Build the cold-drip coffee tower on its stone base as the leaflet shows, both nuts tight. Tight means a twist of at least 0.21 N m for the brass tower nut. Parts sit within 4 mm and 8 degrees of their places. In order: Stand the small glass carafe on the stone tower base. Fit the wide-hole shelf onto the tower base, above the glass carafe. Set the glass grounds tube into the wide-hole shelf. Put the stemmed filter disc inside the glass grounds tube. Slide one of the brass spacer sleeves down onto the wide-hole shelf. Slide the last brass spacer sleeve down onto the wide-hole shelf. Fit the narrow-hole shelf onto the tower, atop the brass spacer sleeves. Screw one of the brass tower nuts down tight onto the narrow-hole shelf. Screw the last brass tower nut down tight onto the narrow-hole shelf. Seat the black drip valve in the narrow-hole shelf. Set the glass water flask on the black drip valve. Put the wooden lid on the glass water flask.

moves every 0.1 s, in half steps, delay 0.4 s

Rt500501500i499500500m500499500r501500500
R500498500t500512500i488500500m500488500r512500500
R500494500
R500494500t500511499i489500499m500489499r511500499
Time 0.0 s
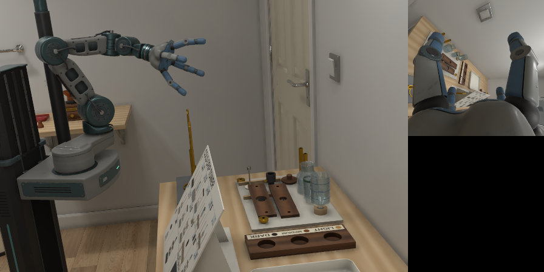C516 R482560668587529459473458413160t500407658i593500658m500593658r407500658e362537674

Rt500510499i490500499m500490499r510500499
Rt500511500i489500500m500489500r511500500
Rt500513500i488500500m500488500r512500500
Rt500513500i488500500m500488500r512500500
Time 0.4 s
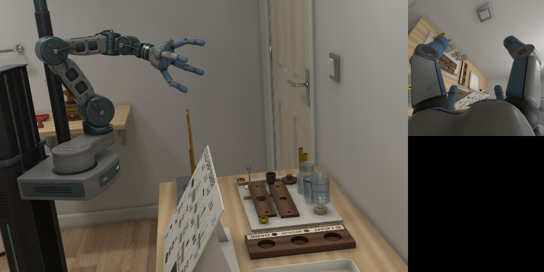C516 R482559668587529459473458413146t500418658i583500658m500583658r417500658e362537674

Rt500512500i488500500m500488500r512500500
Rt500512500i488500500m500488500r512500500
Rt500512500i488500500m500488500r512500500
R500494500t500512500i488500500m500488500r512500500
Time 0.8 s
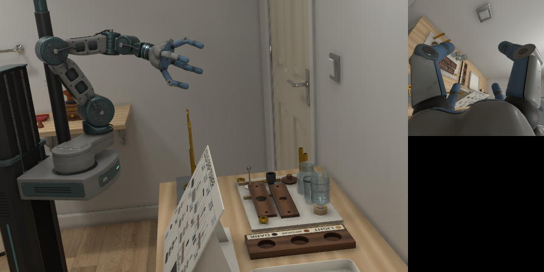C516 R482559668587529459473458413120t500431657i571500658m500571658r429500658e362537674

R500480500t500512500i488500500m500488500r512500500e500482500
R500462500t500511500i488500500m500488500r512500500e500464500
R499450498t500505500i489500500m500489500r511500500e500454500
R499448498t500504500i495500500m500495500r505500500e500456500
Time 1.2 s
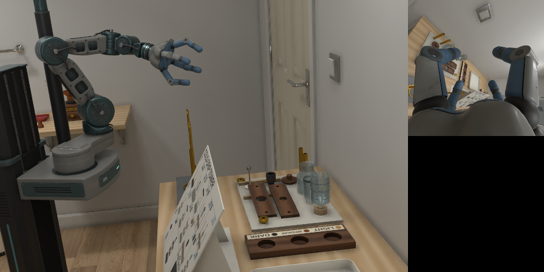C516 R482559668587529459473458413092t500446657i557500658m500557658r443500658e362537674

R500454500t500501500i499500500m500499500e500456500
R500462500t500509498i489500497m500489497r511500497e500456500
R500476500t500501500i498500500m500498500r502500500e500464500
Rt500508498i486500497m500486497r513500497
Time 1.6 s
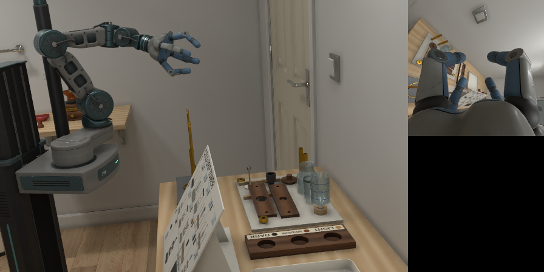C516 R482550668587529459473458413067t500457657i544500658m500544658r456500658e362531674

Rt500497501i503500501m500503501r497500501
Rt500497501i503500501m500503501
hold
hold
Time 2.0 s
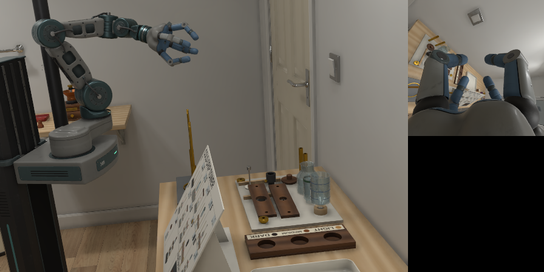C516 R482544668587529459473458413057t500462657i538500657m500538657r462500657e362522674

B500500501
B502500509
B505500523
B509500540
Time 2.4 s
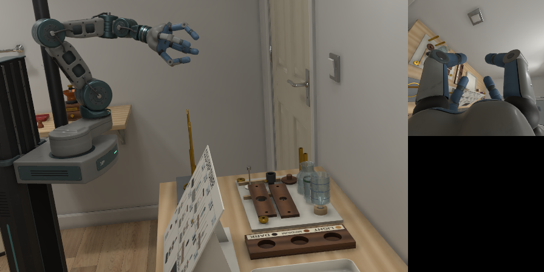C516 R482544668587529459473458413061t500460658i540500657m500540657r460500657e362522674

R501500502 B512501554
B514501564
R501500502 B516501568
B516501568
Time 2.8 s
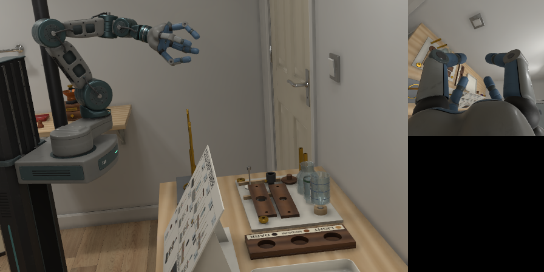C516 R482544673588529463477458412062t500460658i540500658m500540658r460500657e363522674

B515501566
B513501559
B511501547
B508500532
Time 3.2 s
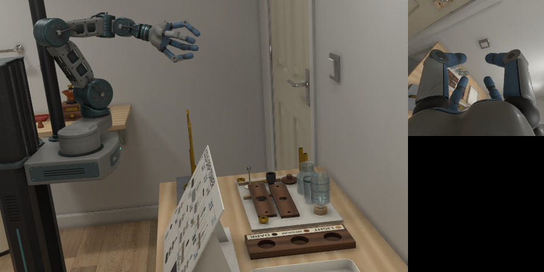C516 R483544696594529481494458409062t500460658i540500658m500540658r460500657e365522674

R500500498 B504500516
R500500496
hold
hold
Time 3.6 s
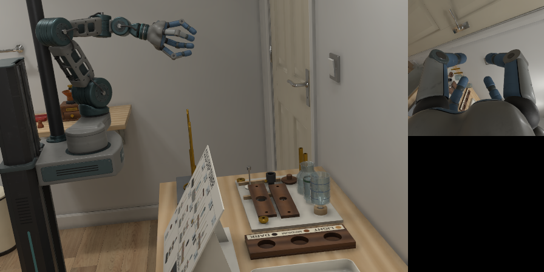C516 R480544716596529497509458410062t500460658i540500658m500540658r460500657e368522674

hold
hold
R512508488498504502500
R527518477498508504500
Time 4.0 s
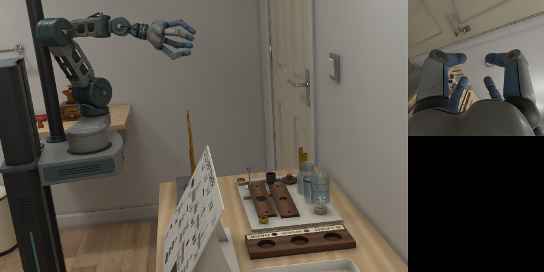C516 R479544717596529498511458410062t500460658i540500658m500540658r460500657e368522674

R543536463500512508500
R555550450504516512500
R564560442510520516500
R568562438515522518500
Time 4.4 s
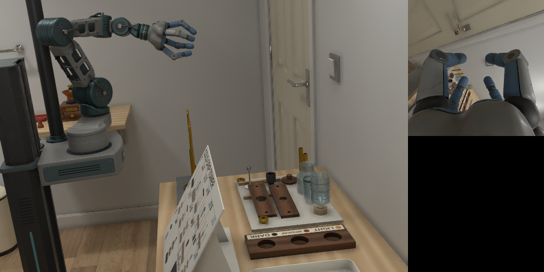C516 R481545716595530496509458410062t500460658i540500658m500540658r460500657e368522675

R568564438519522519500
R566564436519522519500
R566564436519522519500
R568562436522522517500
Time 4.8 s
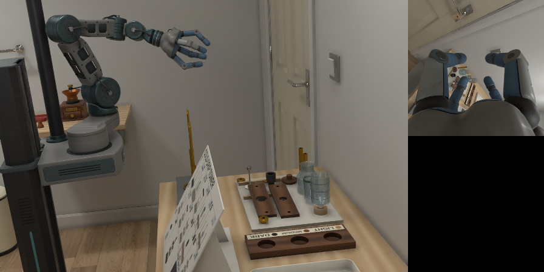C516 R493556705591539486502462407062t500460658i540500658m500540658r460500657e374520680

R568562434524522517500
R566562434524522517500
R566560432526522515500
R568560432526524515500
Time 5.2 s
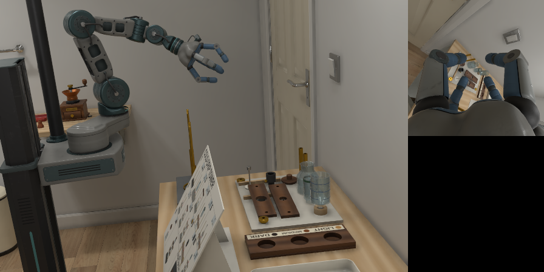C516 R506570692582553478490475404062t500460658i540500658m500540658r460500657e387517686

R568560430528524515500
R568560432528524513500
R566558432526524513500
R568558432526524513500
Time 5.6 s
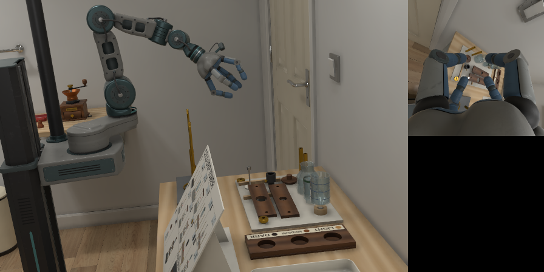C516 R520583678571566476476490403062t500460658i540500658m500540658r460500657e405515688

R568558432526524511500
R568558430526524509500
R568558430524524509500
R568560432524522511500
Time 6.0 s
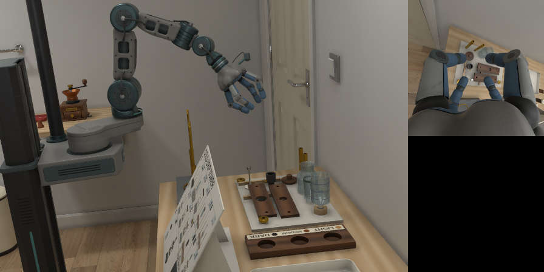C516 R534596663559578478459505409062t500460658i540500658m500540658r460500657e428515684

R568562432526522509500
R568560432526524509500
R568560432524524509500
R566560436520522507500
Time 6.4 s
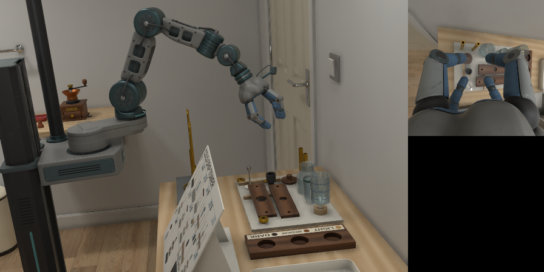C516 R548609649549586482442516420062t500460658i540500658m500540658r460500657e450520673

R558554444516516504500
R547546455510510502500
R529536473
R514528488502502500500
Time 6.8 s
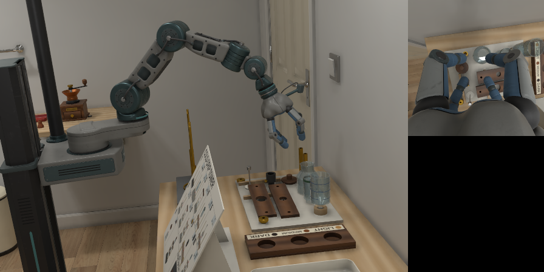C516 R562622634539591490428524435062t500460658i540500658m500540658r460500657e470532659

R504514500
R502504500500500498500
hold
hold
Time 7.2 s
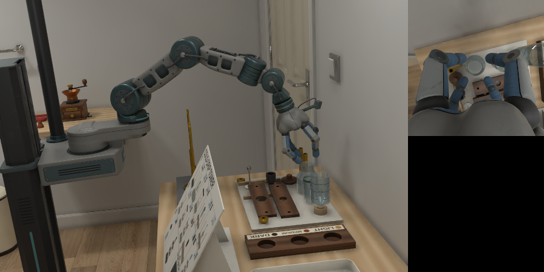C516 R570631626536593494423526441062t500460658i540500658m500540658r460500657e480545649

hold
hold
hold
R498512504
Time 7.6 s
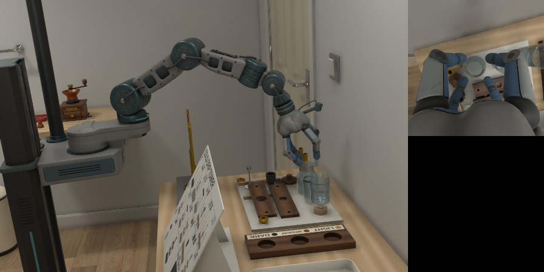C516 R570632626537593494423527442062t500460658i540500658m500540658r460500657e481546648

R496526506
R496536506
R500536502
R500532500
R500524500
R498514500
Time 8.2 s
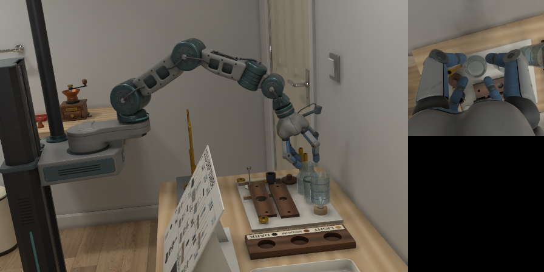C516 R570636627537593494423527442062t500460658i540500658m500540658r460500657e482547648

hold
R500500500
hold
hold
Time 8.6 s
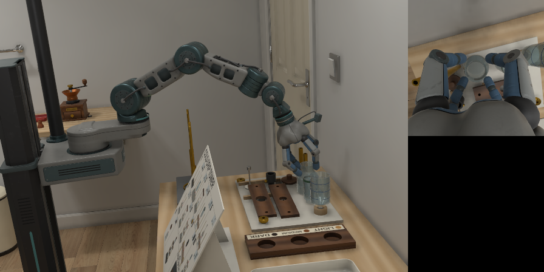C516 R570642627537593494423527442062t500460658i540500658m500540658r460500657e483550648

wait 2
Rt500505500i495500500m500495500r505500500
hold
Rt500506500i495500500m500495500
Rt500505500i495500500m500495500r505500500
Rt500505500i495500500m500495500r505500500
Rt500506500i495500500m500495500r505500500
Rt500501500i495500500m500498500r505500500
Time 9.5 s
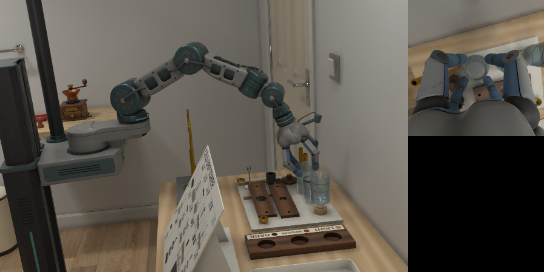C516 R570642627537593494423527442055t500463658i537500658m500537658r462500657e483550648

Ri500500499m500500499r505500500
Rt500505498i494500498m500494498r504500499
Rt500510496i487500495m500487495r510500496
Rt500514495i480500492m500480493r517500493
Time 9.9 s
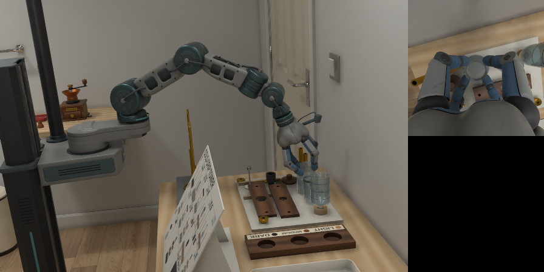C516 R570642627537593494423527442046t500468658i532500658m500533658r468500657e483550648

Rt500514495i480500492m500481493r517500492
R500492500t500513495
R500480500
R484462504
R460448509
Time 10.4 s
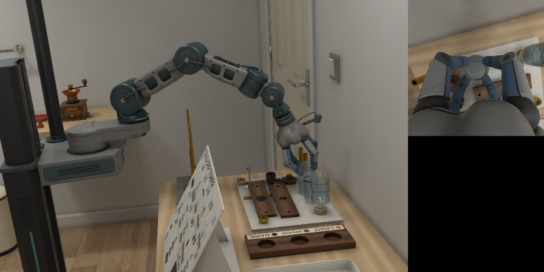C516 R570642627537593494423527442042t500470657i531500657m500531657r470500657e483550648

R436440514
R417438518500500502500
R405440519
R399444519500500506500
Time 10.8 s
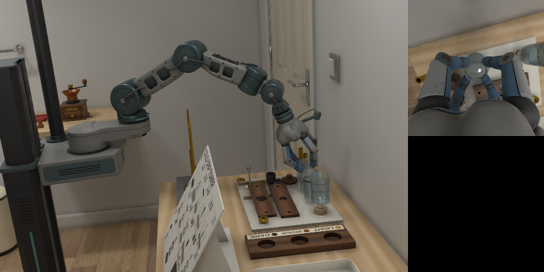C516 R569638627537593494423527442040t500471657i530500657m500530657r471500657e481547649

R397448519
R395454519502500508500
R391464519502500508500
R389474517502500508500
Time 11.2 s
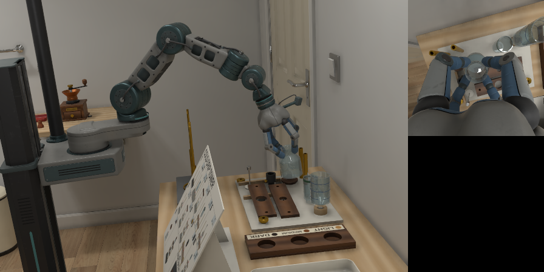C516 R553626631537593494423527442040t500471657i530500657m500530657r471500657e468532654

R388490515502500508500
R386506513502500510500
R388522513502500510500
R390532513502500510500
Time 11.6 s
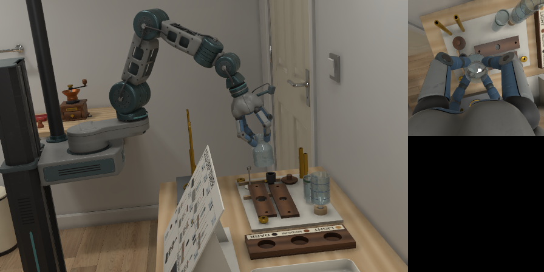C516 R531617634534594494422524442040t500471657i530500657m500530657r471500657e450520661

R392536513e453494537
R394536515500500506500e457498545
R399536517e463500545
R410538515e473500535
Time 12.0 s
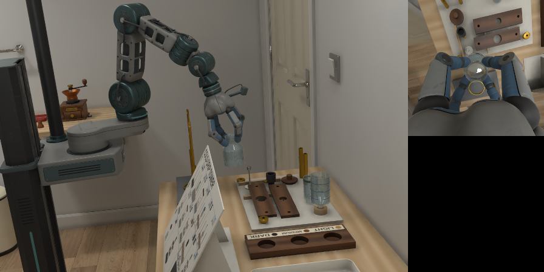C516 R508617637529595495421521442040t500471657i530500657m500530657r471500657e435515668

R432536512e487500522
R460532507t500510496m501481492r517500493e500502504
R482522503e506504494
R494510498e504502496
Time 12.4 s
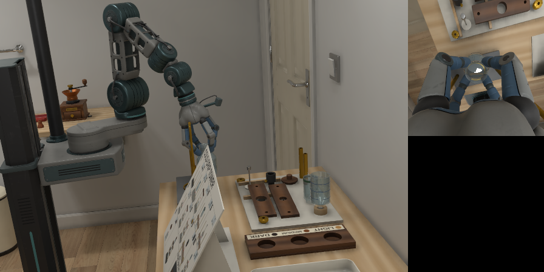C516 R486625641526596495421519442040t500471657i530500657m500530657r471500657e425515676

Re502502498
hold
hold
R500500500
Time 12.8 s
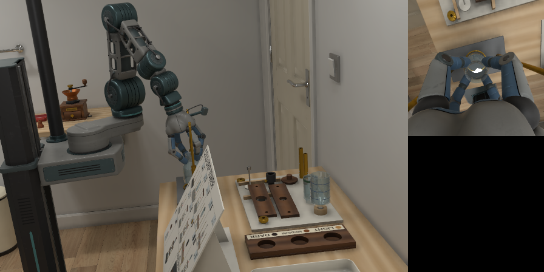C516 R476632642526596495421518442040t500471657i530500657m500530657r471500657e424515678

hold
hold
R502506502
R504512502
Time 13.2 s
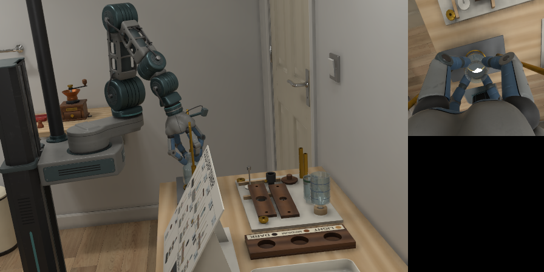C516 R475632642526597495421518442040t500471657i530500657m500530657r471500657e424515678

R504514502500500498500
R502514500
R500514502e506506496
R500512502e504508498
R498510500e504506498
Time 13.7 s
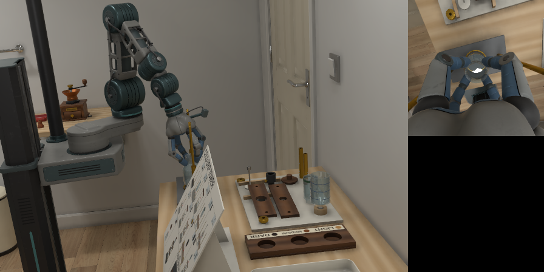C516 R476633643525597495421518442040t500471657i530500657m500530657r471500657e425515677

R500508498e504504498
hold
hold
hold
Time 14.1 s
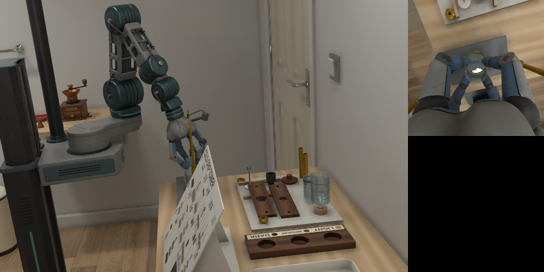C516 R476636643526596495421519442040t500471657i530500657m500530657r471500657e427516675

hold
hold
hold
R498500498
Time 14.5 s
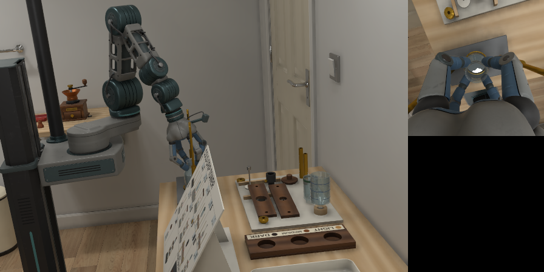C516 R476637643526596495421519442040t500471657i530500657m500530657r471500657e427517675

hold
R498502498e496504500
R500502500e496506502
hold
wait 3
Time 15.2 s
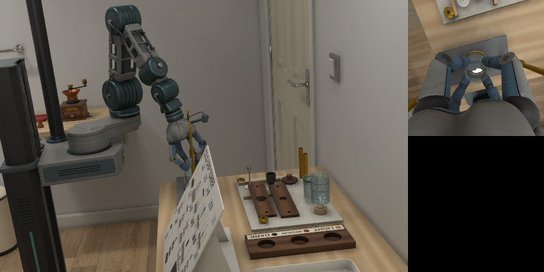C516 R476637642526596495421519442040t500471657i530500657m500530657r471500657e427517675

Rt500507498i486501495m501486495r513501495
R500500500t500502499i495500498m500495498r504500498
R500498500t500499500i501500500m500501500r499500500
R500496500t500497500i503500500m500503500r497500500e492504506
R500486498t500495500i505500500m500505500r495500500e484504512
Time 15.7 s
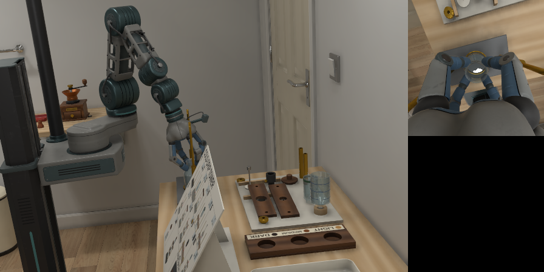C516 R476637642526596495421519442041t500471657i530500657m500530657r471500657e426518675

R500472500t500490500i509500500m500509500r490500500e475498521
R500460500r492500500
R502458500t500495500i505500500m500505500
R500472500
hold
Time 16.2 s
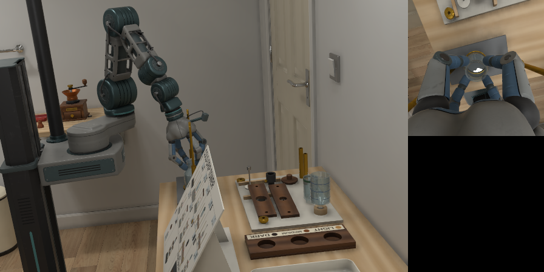C516 R476635642526596495421519442049t500466657i534500657m500534657r467500657e425518676

hold
hold
hold
hold
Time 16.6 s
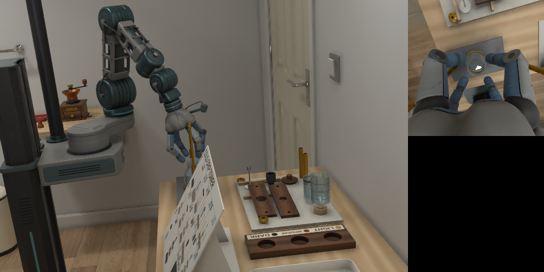C516 R476629643527596495421519442062t500460657i540500657m500541657r460500657e420517681

hold
R504478498t500511500i488500500m500488500r511500500
R512452498
R532430495500498502500t500511500i488500500m500488500r511500500
R552422489500494504500t500511500i488500500m500488500r511500500
R572428486498492502500t500511500i488500500m500488500r511500500
R582446484498492498500t500511500i488500500m500488500r511500500
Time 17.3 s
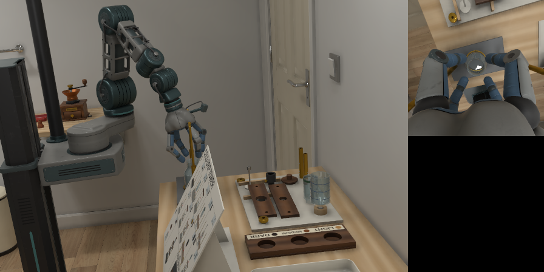C516 R476627642526596495421519442058t500462657i539500657m500539658r461500657e420516682

R590474485496490494500t500505500i495500500m500494500r507500500
R595500483496490490500t500504500i496500500m500495500r504500500
R595526481496490490500t500501500i498500499m500498499r501500500
R591548475496490494500t500507496i488500494m500488494r510500495
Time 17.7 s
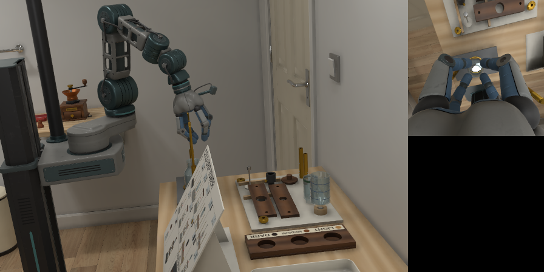C516 R486612641525597495422517439028t500477657i523500658m500524658r475500657e420516683

R585566466496490504500t500501500i499500500m500499500r502500500
R577576458498492512500t500506497i490500495m500490495r510500495
R566580448501492522500t500511494i482500489m500482489r517500490e608564433
R554580438503492530500t500517490i474500482m500473482r525500483e612578427
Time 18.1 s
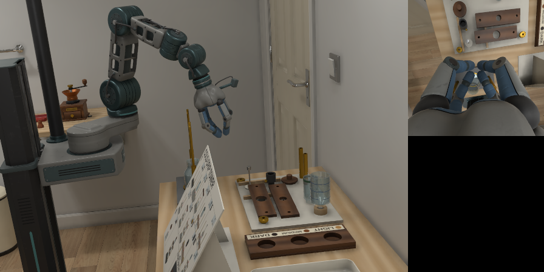C516 R505611637530595495428519434014t500483657i517500657m500516658r482500657e431518676

R546582431505490532500t500512494i481500488m500480488r518500489
R538580429505490528500t500504498i490500494m500489494r508500495
R528576431503494518500t500498501i499500499m500499499r499500500
R520570441502496508500t500493503i507500503m500507503r492500504
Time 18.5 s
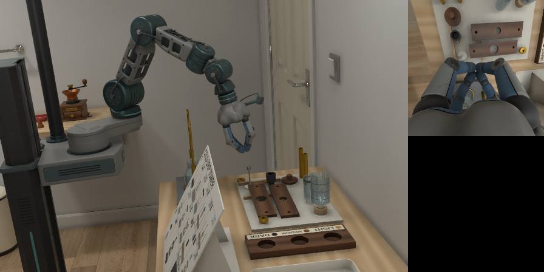C516 R521625629521598496431512429003t500489655i510500655m500510655r489500654e452528663

R511558462t500497502i502500501m500502501r497500502
R505542482t500499501r499500501
R502522496t500507496i490500494m500489494r510500494
Rt500513493i481500489m500480488r519500489
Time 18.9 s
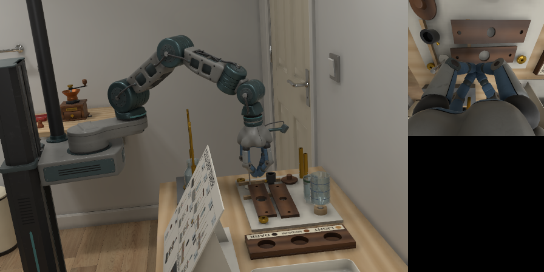C516 R529642615501600500434501425003t500489655i510500654m500510655r489500654e472545647

Rt500512493i481500489m500481488r518500489
Rt500504498i491500496m500491495r508500496
Rt500497501i501500500m500500499r498500501
Rt500496502i503500501m500502501r496500502
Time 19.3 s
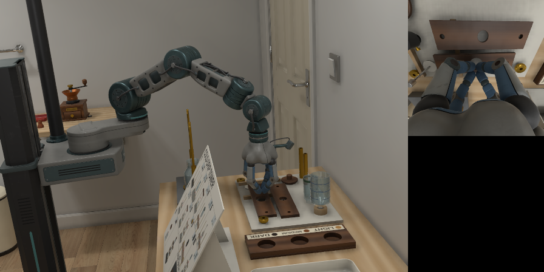C516 R530651610500600500435500424006t500487656i512500655m500512656r487500655e476552642

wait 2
R498510500500500502500t500501501i501500502m500500502r500500502
R498520500r500500502
R498524500t500502501i500500502m500499501r501500502
R500522500t500503501i498500501m500497501r503500501
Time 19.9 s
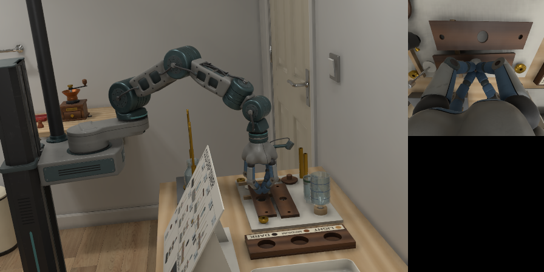C516 R530651610500600500435500424008t500486656i513500655m500512656r487500655e476552642

R500518500t500504500i496500500m500496500r504500500
R498514500t500505500i495500500m500495500r505500500
R490506496t500506499i495500499m500494499r506500499
R482502493t500505499i494500499m500495499r507500499
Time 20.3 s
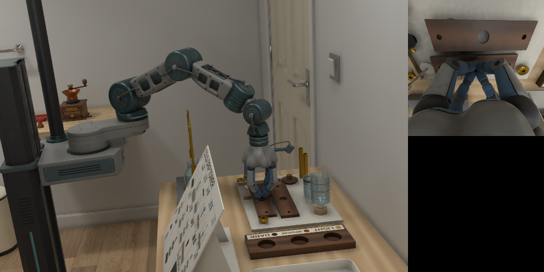C516 R530655610499600500435500424007t500487657i514500657m500513657r486500657e477554642

R478500491t500505497i493500496m500492496r508500496
R476500491t500506497i492500496m500492496r509500496
R476500489i492500496
R478500491m500492496r508500496
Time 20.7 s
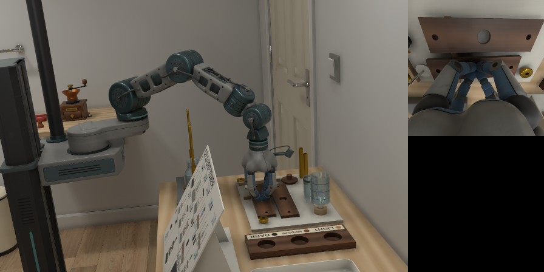C516 R529658609499600500435500424003t500489659i512500659m500511659r488500659e477555641

R488498496
R496494500t500505497
R500486500
R500482500
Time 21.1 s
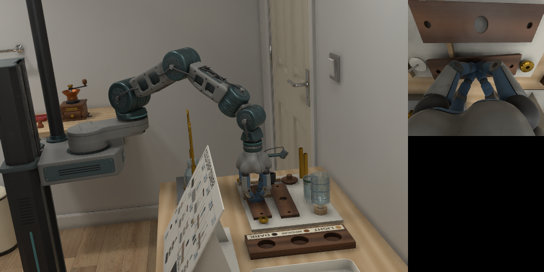C516 R525658607500600500435500424001t500490658i512500658m500510659r489500659e475553640

Rm500493496r507500496
R500496500
Ri493500497
Ri493500496
